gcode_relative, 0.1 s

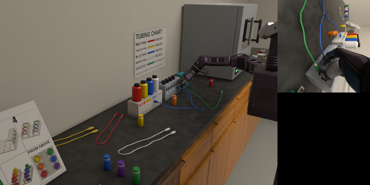R 618 -299 70, 60 -13 -79, -1 99 -17, 17, tips 14 28 103, 19 57 105, 5 57 104, -8 34 54, -18 33 49. Base. Camera -99 1317 653, 52 -78 -35, -83 -56 1

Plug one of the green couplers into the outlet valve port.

G91 G1 X1.4 Y-0.5 Z-3.4 A-0.1 B-0.7 C-0.3 S7.6
M100 (thumb) -0.4 -10.1 4.6
M100 (index) 0.6 6.5 2.5
M100 (middle) 0.0 6.7 2.2
M100 (ring) 0.0 0.0 2.1
M100 (little) -0.1 0.0 2.1
